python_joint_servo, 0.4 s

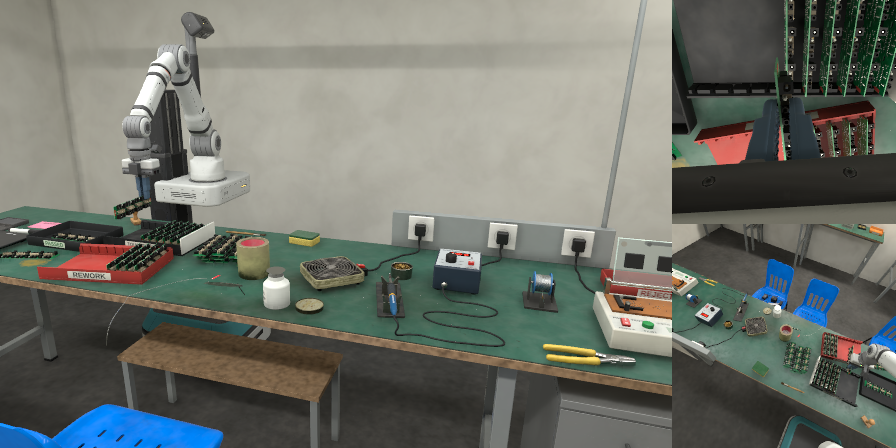R joints 80 28 104 0 48 4, 153 -516 181, 0 -1 -100, 99 10 0, 8. Torso joints 466. Base. Camera 1265 -1793 569, -31 90 -30, 95 32 0
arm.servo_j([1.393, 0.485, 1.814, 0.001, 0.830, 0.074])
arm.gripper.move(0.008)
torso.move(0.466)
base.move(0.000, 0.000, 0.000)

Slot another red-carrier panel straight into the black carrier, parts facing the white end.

arm.servo_j([1.400, 0.394, 2.121, -0.008, 0.620, 0.145])
arm.gripper.move(0.000)
